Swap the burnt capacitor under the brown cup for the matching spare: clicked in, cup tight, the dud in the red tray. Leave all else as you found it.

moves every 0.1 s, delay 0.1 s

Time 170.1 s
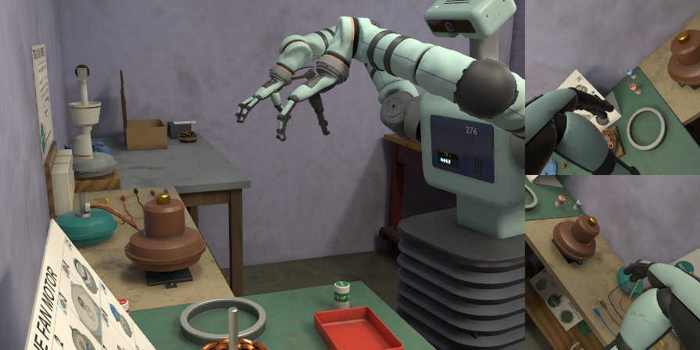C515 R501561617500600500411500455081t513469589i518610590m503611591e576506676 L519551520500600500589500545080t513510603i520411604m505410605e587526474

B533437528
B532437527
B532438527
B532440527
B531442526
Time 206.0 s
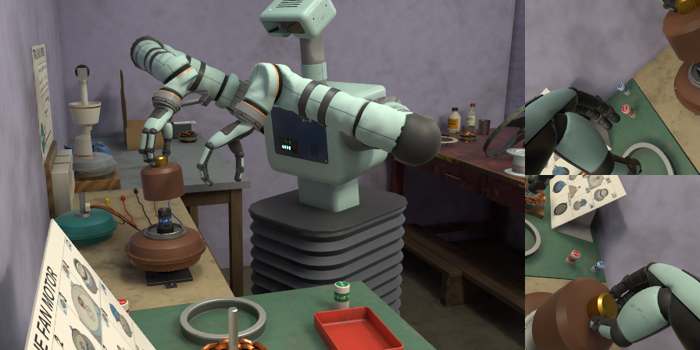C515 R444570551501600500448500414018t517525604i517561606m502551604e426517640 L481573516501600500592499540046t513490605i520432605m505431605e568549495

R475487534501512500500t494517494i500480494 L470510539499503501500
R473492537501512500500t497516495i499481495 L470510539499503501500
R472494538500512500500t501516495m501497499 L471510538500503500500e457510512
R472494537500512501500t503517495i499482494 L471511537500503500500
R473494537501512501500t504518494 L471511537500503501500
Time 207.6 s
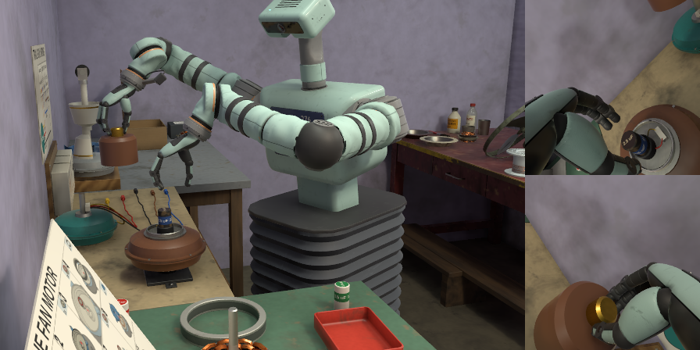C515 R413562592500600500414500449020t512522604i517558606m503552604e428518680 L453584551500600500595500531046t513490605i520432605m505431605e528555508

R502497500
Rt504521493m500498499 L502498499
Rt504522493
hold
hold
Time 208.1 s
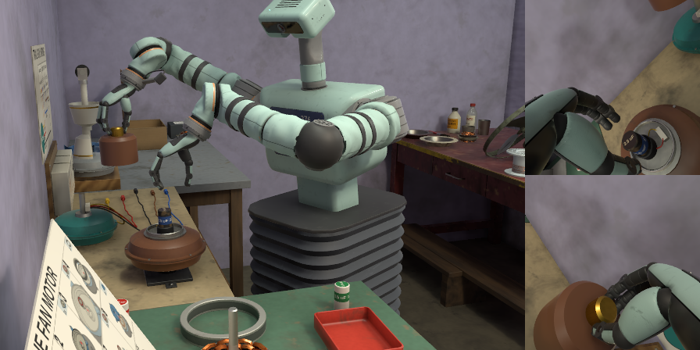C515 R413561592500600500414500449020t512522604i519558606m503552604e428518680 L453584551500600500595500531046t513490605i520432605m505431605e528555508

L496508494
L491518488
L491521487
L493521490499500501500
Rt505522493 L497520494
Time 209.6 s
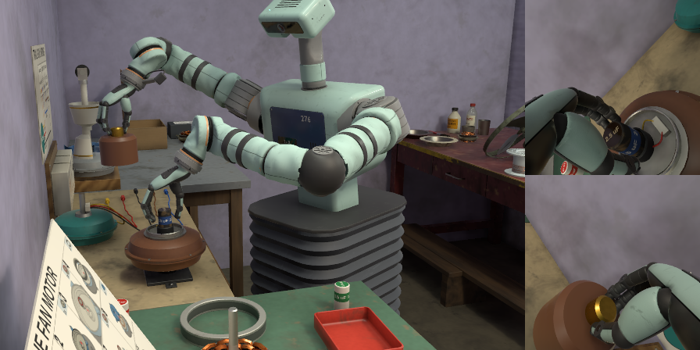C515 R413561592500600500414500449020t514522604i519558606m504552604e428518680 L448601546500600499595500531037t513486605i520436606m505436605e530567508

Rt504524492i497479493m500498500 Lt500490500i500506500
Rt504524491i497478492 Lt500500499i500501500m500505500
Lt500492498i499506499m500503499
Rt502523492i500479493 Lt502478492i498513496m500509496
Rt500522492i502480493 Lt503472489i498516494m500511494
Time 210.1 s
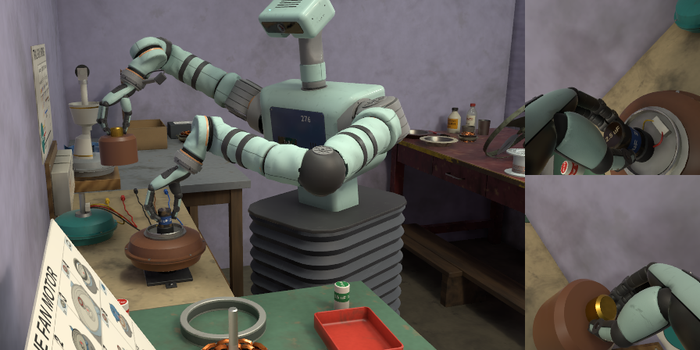C515 R413561592500600500414500449019t517523604i515558605m504551604e428518680 L448601546500600499595500531023t513479605i520443606m505445605e530567508

Rt498521493i502480494 Li498515495
Lt503473490i498516495m499511495
Rt499520493i499482494m500500499 L501494501e499502501
L501489501
Rt501518494i499483494 L501482500t504472489i497517494m500512495
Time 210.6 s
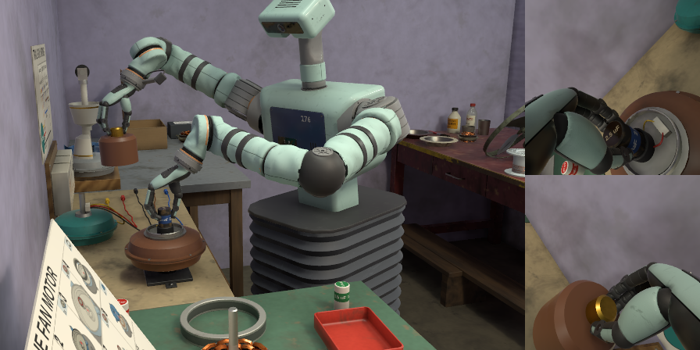C515 R413561592500600500414500449020t514523604i517559606m504553604e428518680 L448600546500600499595500531020t512477604i521444606m505446604e530568508

Rt501520494i500480494 L502475499t504474490i497516495m500511496
Rt502523492i500478493m501497500 L505463498
Rt502525491i500477492m501496499 L511457494
L525469484t504475491m499510496
Rt503523492i498480493m500498499 L538486475t505473490m499511495
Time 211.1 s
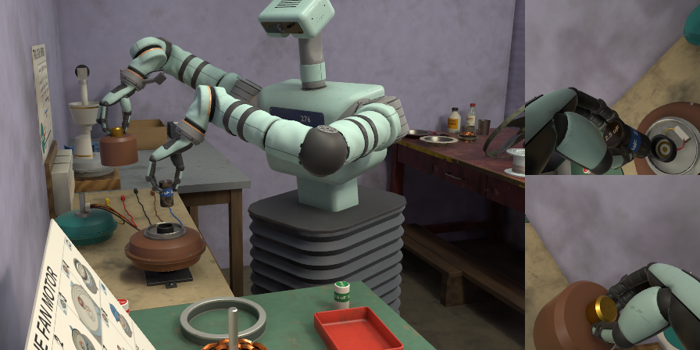C515 R413561592500600500414500449020t512523604i519558606m504553604e428518680 L451583543500600499595501531020t512477604i520443606m505446605e530557507

Rt503521493i497481493 L544495470501499500500t505470488i497518494m500512494
Rt504519494i498482494m500499500 L545500469t505468486i497520493m500513494
Ri499483494 L545502469500499499500t504469486e551506486
Ri499482494 L544502470t504469487e550505491
Rt503519494 L544502470
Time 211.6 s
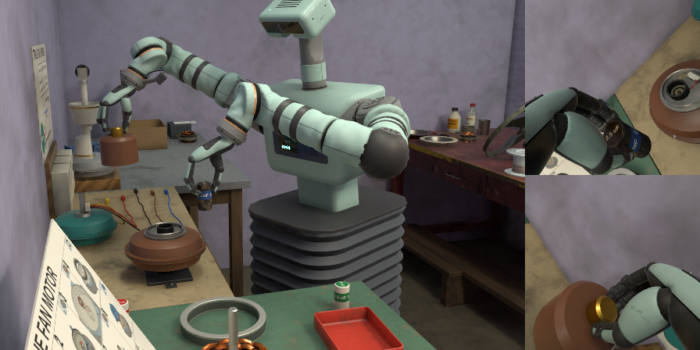C515 R413561592500600500414500449020t512523604i518558606m504553605e428518680 L474582526499600500595501532020t513477604i520443606m505446605e555556496

L544504470500499499500
L544505470t504471488i497518494m500512495
L544506470t504472489m500511495
L544508470t503473489i498517494
L544509470500499499500t503474490m499510495
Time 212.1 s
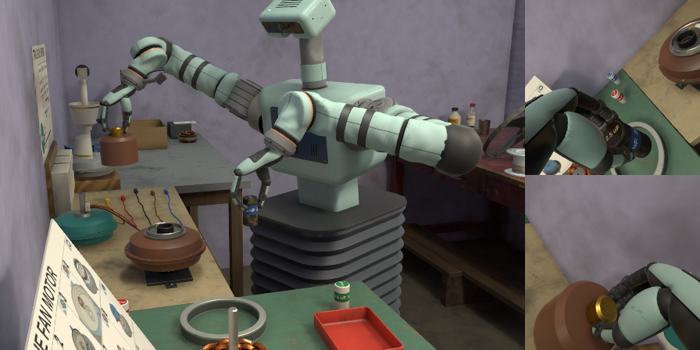C515 R413561592500600500414500449020t513523604i517558606m504553605e428518680 L498585509499600500594501533020t513477604i520443606m506446605e588555496

Rt503520493i500481493m500498499 L543509471
L542510472
L542512472i497516495m500510496
Rt503523492i499480493 L542513472
Rt503525491i499478492m500497499 L541512472
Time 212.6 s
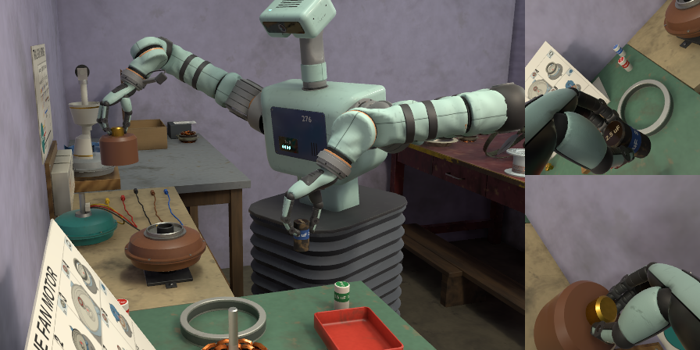C515 R413561592500600500414500449020t513522604i517558605m503552604e428518679 L521592492500600500594500534020t513478604i521443606m505447605e614538510

Rt503526490 L541512472500499499500
L542512471
Rm501497499 L541512472499499500500t503475491
L535510477
L526507484
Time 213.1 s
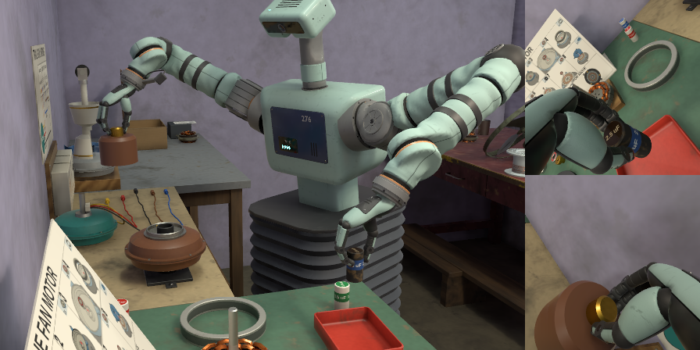C515 R413561592500600500414500449020t513523604i516558605m503552604e428518679 L543600476500600500593500536020t513477604i521443606m506446605e617521521

Rt502524491i501479493 L514502492
Lt504476491m499509496
Lt503479493i497514496m499508497
Rt503522492i498480493m500498499 Lt503482495i498513496m499506498
Rt504521493 Lt503481494m500507497
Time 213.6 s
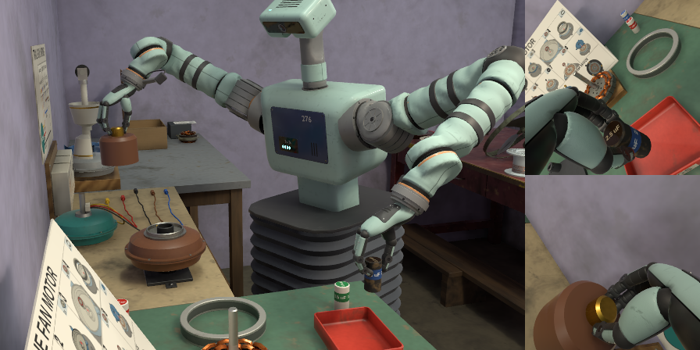C515 R413561592500600500414500449020t511523604i519558606m504553604e428518679 L548601472500600499594500535020t513478604i520443606m505446605e619522521

L501499501i498514496
hold
L500499502t503478493i497515495
L500499502t502477492m500508497
Lt502476492i498516495
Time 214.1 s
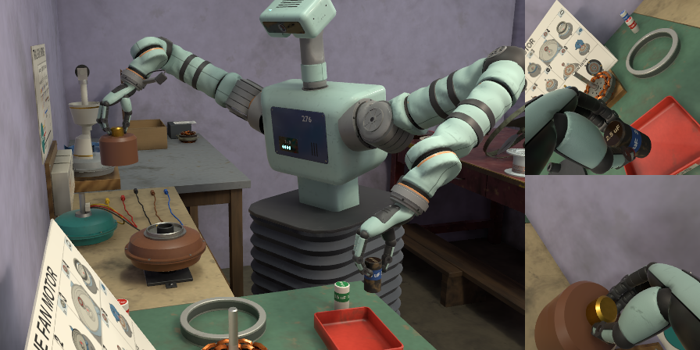C515 R413561592500600500414500449020t512523604i517558605m503553604e428518679 L548601473500600499594500535020t514478604i520443606m505447605e619522521

Rt504522492
Lm499509496
L498504502
Rt503523492i500479493 L492514503t503477492m499508496
L487525503
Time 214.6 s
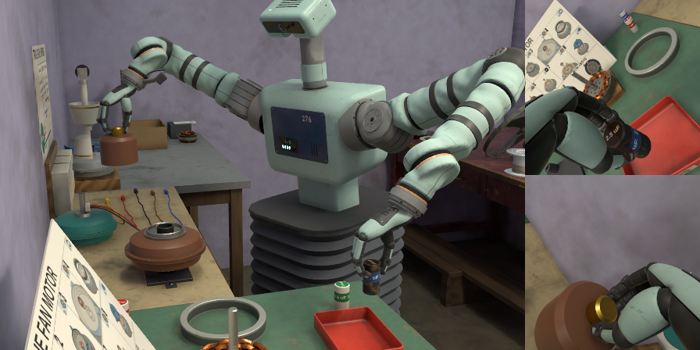C515 R413561592500600500414500449020t513523604i518558606m503553604e428518679 L546605473500600500594500535020t513478604i521443606m505447605e618524519

L486533503t503476491
L489535503t504472489i497518494m500510496
L495531502t504469487i497520493m500512495
L499523502t504467485i497521492m500513494
Rt505522493i497480493m500498500 L501515502t504468486
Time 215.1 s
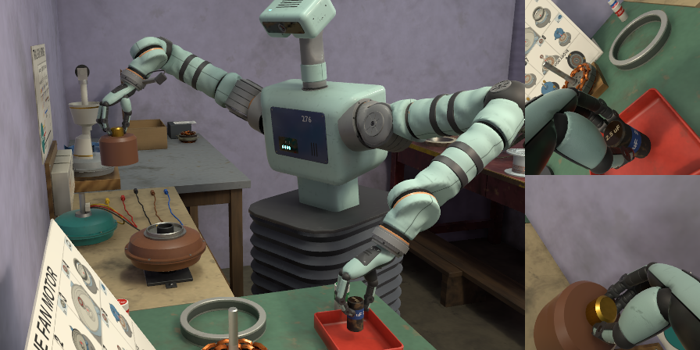C515 R413561592500600500414500449020t511523604i520558606m504553604e428518679 L541623474500600500594500535019t513477604i522444606m505447605e617539511

L501508502t502483495i497511497m500506498
Lt501501500i499500500m500499500
Rt504521493 Lt502502500i498499500m500498500
Ri500482494 Lt501502500i499498500m500498500
Rt503520494i500483495m500499500 Lt501501500i499498500m500497500
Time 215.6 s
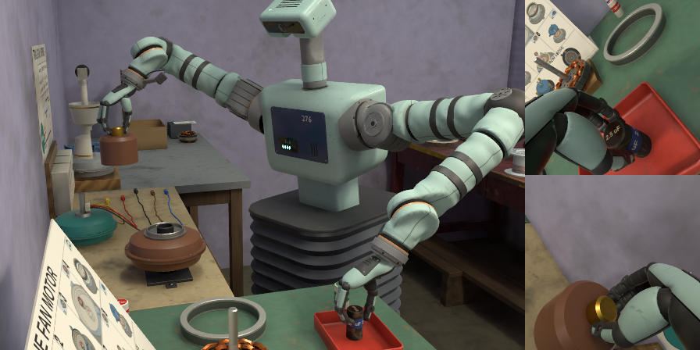C515 R413561592500600500414500449020t513523605i517558606m503552604e428518679 L541625474500600499594500535023t512480604i522442606m505446604e617541511

Ri500482494 Lt501502500i499497500m500497500
Rt503519494 Lt500508500i499492500m500491501
Rt503518494i499483495 Lt500511500i499490499m500487501
Ri498484495m501500499 Lt500509500
Rt503517495m501500500 Lm501493500
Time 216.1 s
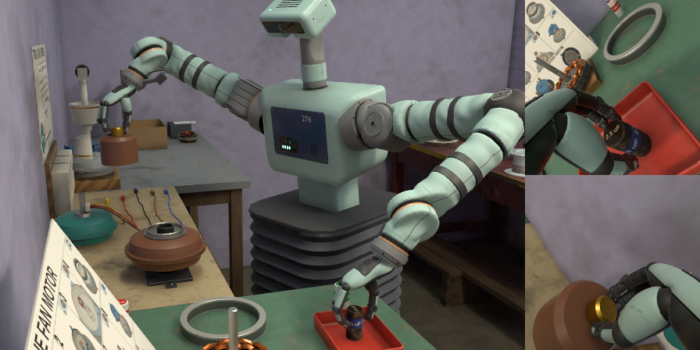C515 R413561592500600500414500449020t513523605i518558606m503553605e428518679 L541625474500600499594500535041t513488604i521433606m505435605e617541511

Rt503518494i499482494 Lt500501500
Rt503522492i500480493m500498499
Rt502523492i500479493m500497499 L500493501
L500483501
L500472501
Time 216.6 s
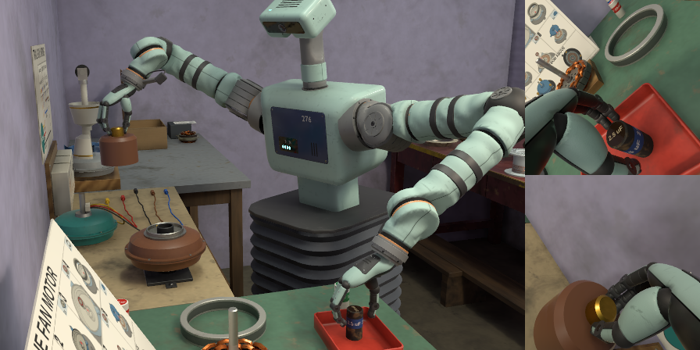C515 R413561592500600500414500449020t513523604i519558606m504553604e428518679 L541623474500600499594500535047t513490604i520431605m506431605e617540511

L498462501i500501500
Rt504521493i498480493m500498499 L487461501500502500500m500501500
L471468502499505500500
L460475502499507500500t500499500i500501500
Rt504520494i498481494m500499500 L454481501499508500500
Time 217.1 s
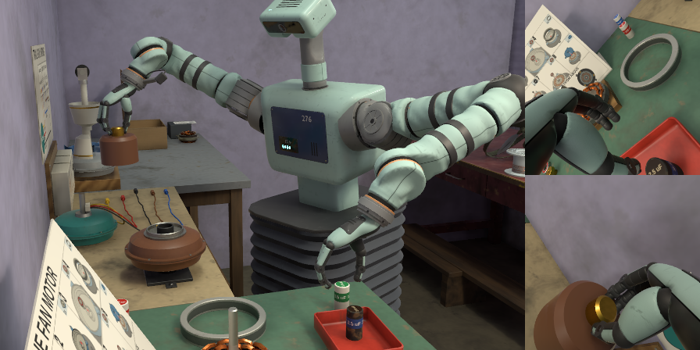C515 R413561592500600500414500449020t512523604i519558606m504553604e428518679 L532606475500600498595500530046t513490604i520431605m506431605e616534513

L451484501498508500500t500497500i500502500m500502500
L450484502498507500500t500499500i500501500m500501500
L451484503498507500500t500497500i500501500m500501500
Rt504519494i498483495 L451484503497508500500t500499500
Rt504518494 L456485502497507500500e458512486
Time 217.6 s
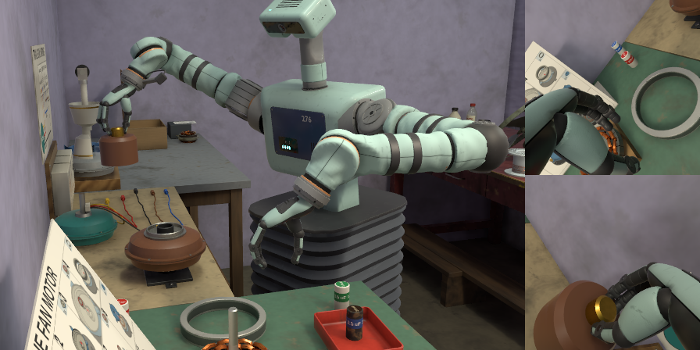C515 R413561592500600500414500449020t513523605i519558606m503553605e428518679 L505597475501600496599500516043t513488604i520433605m505433605e601554500

L466488502498506501500
Ri499482494 L479492502499504501500
Ri499481494 L492496501
Rt502519494
hold
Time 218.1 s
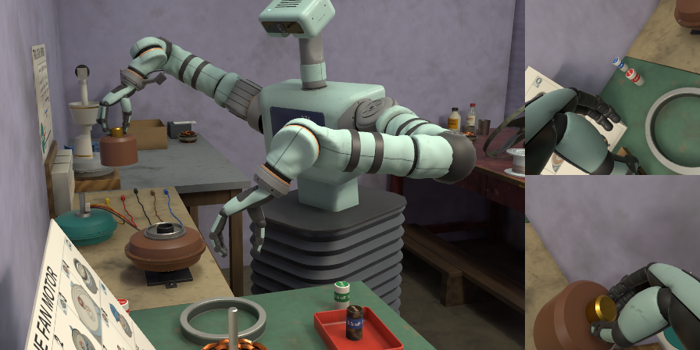C515 R413561592500600500414500449021t514523605i517559606m503553605e428518680 L491593476500600494600500508042t513488604i520433605m505433605e585558496

hold
hold
B500500499
B501503492
B504507477
B507512462
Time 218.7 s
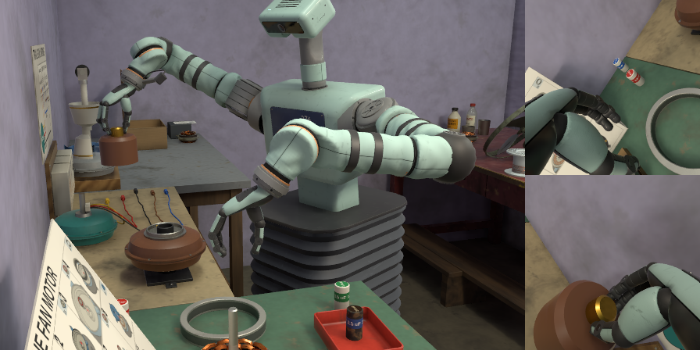C515 R413561593500600500413500450020t514523605i517559606m503553605e429518680 L490593476500600493600500507042t513488604i520433605m505433605e584558495

B509516449
B511519439
B512520434
Rt501519494 L501498501 B512520433
B511519436
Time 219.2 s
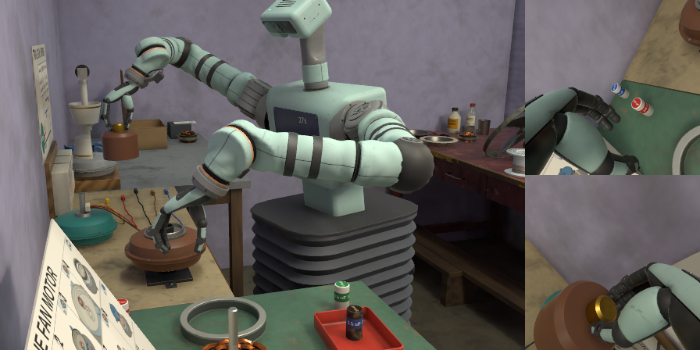C515 R411561612500600500404500471020t514523605i517559606m503553605e448518695 L459593480499600494599500484042t513488604i520433605m505433605e551558476

B510517443
B508514454
B505510469
B502505485
hold
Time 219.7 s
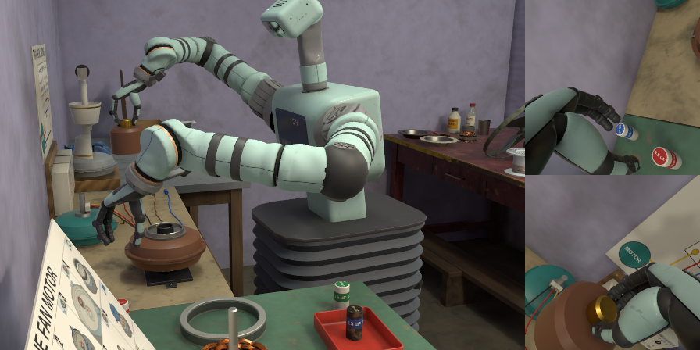C515 R412561626500600500401500487020t513523604i517558606m503553605e461518701 L437593488498600494595500468042t513488604i520433605m505433605e532558470

hold
hold
hold
hold
hold
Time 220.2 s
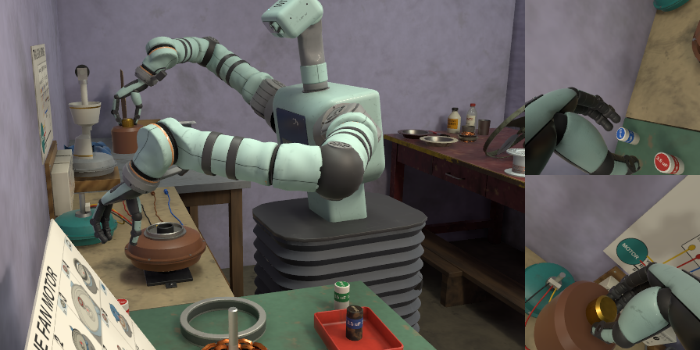C515 R412561628500600500401500488020t513523604i517558606m503553605e461518701 L437593489498600494594500467042t513488604i520433605m505433605e531558470

hold
hold
L494504498499502500500
L485511494499504500500
L476516491498505501500
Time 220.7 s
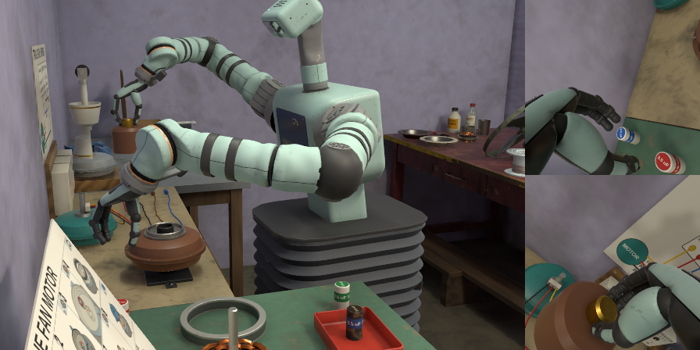C515 R412561627500600500401500488020t513523604i517558606m503553605e461518701 L435594489498600494594500466042t513488604i520433605m505433605e529559470

L471520488497507502500
L470522488497508501500
L471521489497507501500
L475517491498506502500
L482512493498504502500
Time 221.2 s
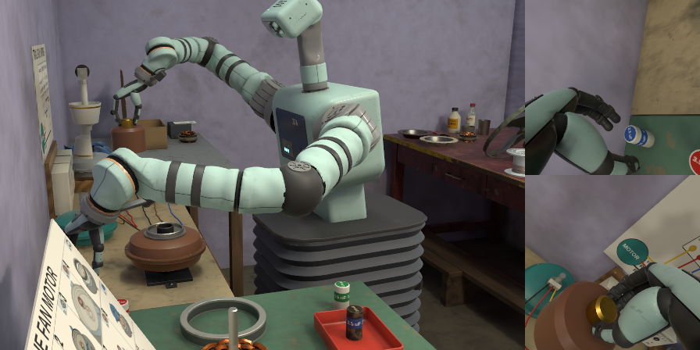C515 R412561627500600500401500488020t513523604i517558606m503553605e461518701 L420606482496599491589500454042t513488604i520433605m505433605e514568477

L491505496498502501500
hold
L501499501
hold
hold
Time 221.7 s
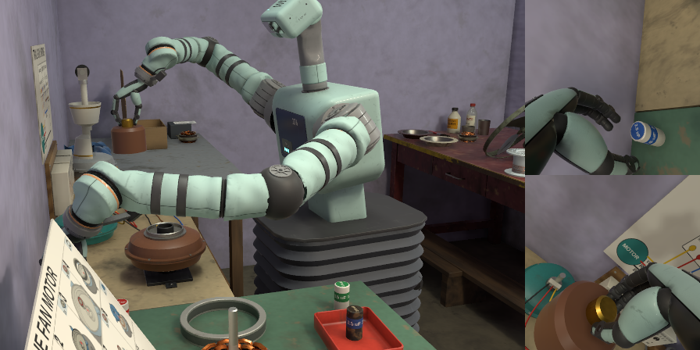C515 R412561627500600500401500488020t513523604i517558606m503553605e461518701 L414610480494599489587500451042t513488604i520433605m505433605e508570481

hold
hold
L501497501
hold
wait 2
L496509504
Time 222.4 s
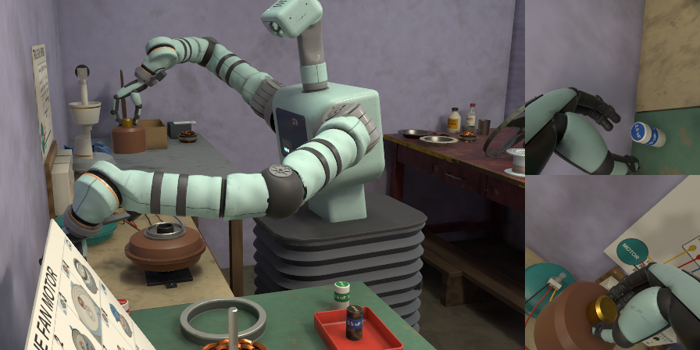C515 R412561627500600500401500488020t513523604i517558606m503553605e461518701 L414609480494599489587500451042t513488604i520433605m505433605e508570481

L491519508
L491521507
L494520505
L497518503
L498516501
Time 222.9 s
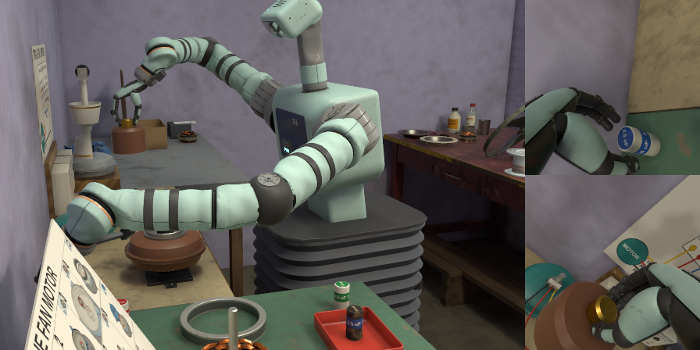C515 R412561627500600500401500488020t513523604i517558606m503553605e461518701 L410620483494599489587500451042t513488604i520433605m505433605e504574485

L499512500
L500508500
L501504500
hold
Rt501518494m500498499
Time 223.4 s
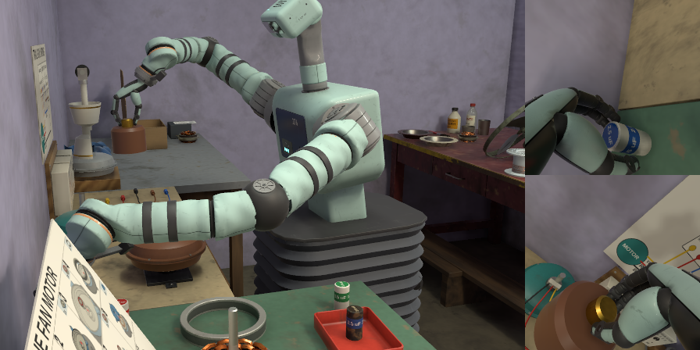C515 R412561627500600500401500488020t513523604i517558606m503553605e461518701 L409626483494599489587500451042t513488604i520433605m505433605e502577488

Lt500498500i500503500m500503500
Lt500492500i500508500m500509500
Lt500488500i500512500m500512500
Rt503520493i500481493 Lt500489500i500512500m500512500
Lt500496499i499502500m500502499
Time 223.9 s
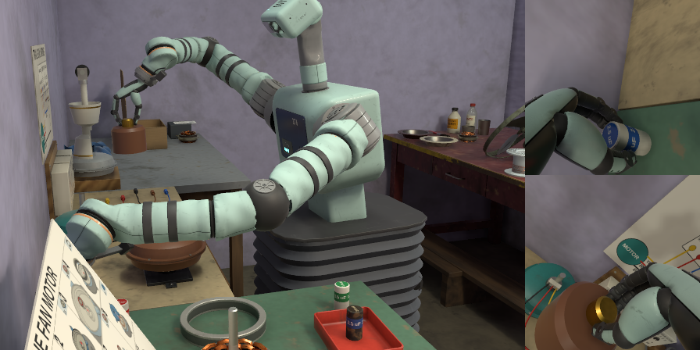C515 R412561627500600500401500488020t511523604i517558606m503553604e461518701 L409626483494599489587500451025t513480605i520441605m505442606e502577488

Lt501485495i498506498m500506497
Rt504522493i498481493 Lt503471488i498512495m499511494
Rt505524492i498480493m500497499 Lt504465484i498518494m499516493
L502497501t504468485i498519494
L502493501t504467484i497521493m499517492
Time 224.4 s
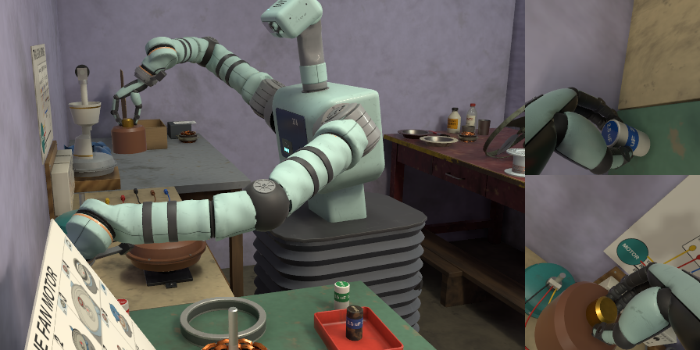C515 R412561627500600500401500488020t511522604i518557605m503553604e461518701 L409626483494599489587500451020t513476604i520442605m505444604e502577488

L501489500
Rt504522492m501498499 L501483500
L502476502t505467484m501516493
Rt504521493i499481493 L506464506500499500500
L511457512500496500500
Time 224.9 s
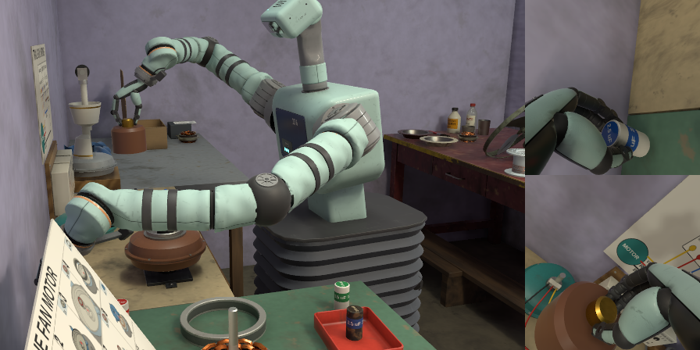C515 R412561627500600500401500488020t511523604i518557606m504553604e461518701 L409617484494599489587500451020t512476604i520442605m504445604e503574486

Rt505522492i499480493 L518463525500491500500
Rt505523492 L524474537501486500500e522483483
L526479543501484500500
L526481544501484500500
L526482544501484499500
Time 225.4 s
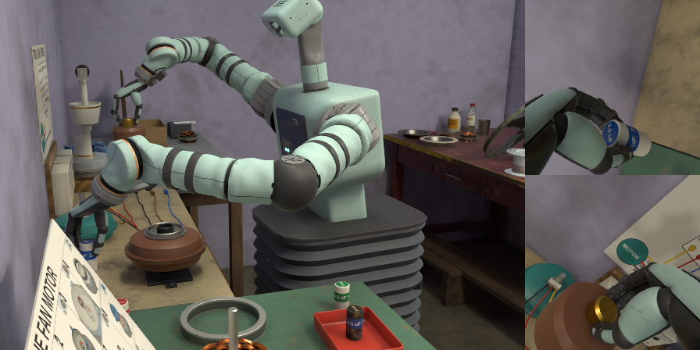C515 R412561627500600500401500488020t512522604i518557606m504553604e461518701 L421601501496599487596500472020t513476604i520442605m506445605e514565477

L526482544501483499500
L526481544501483499500
L526481544501484499500
L526481544500484500500
L526481544500484499500
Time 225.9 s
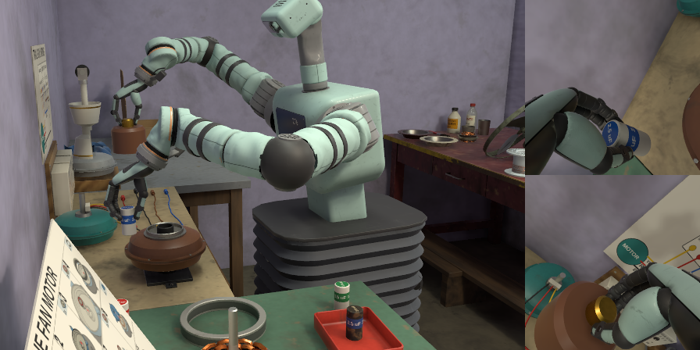C515 R412561627500600500401500488020t512522604i518557606m504553604e461518701 L435592524500599488600500503020t513476604i520442605m506445605e512556477

L526481545501484499500
L525484543500484499500
L519499531500488499500
L512514519500493499500
L507519509
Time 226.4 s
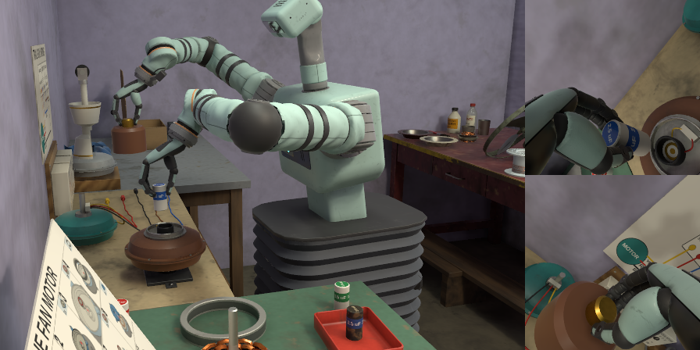C515 R412561628500600500401500488020t512522604i518557606m504553604e461518701 L447589546504599488595500530020t513476604i520442605m506445605e497543488

L503516502500499500500
L501509499
hold
Lt503473488i498517494m499513494
L502498501t503476491i498515495m499511496
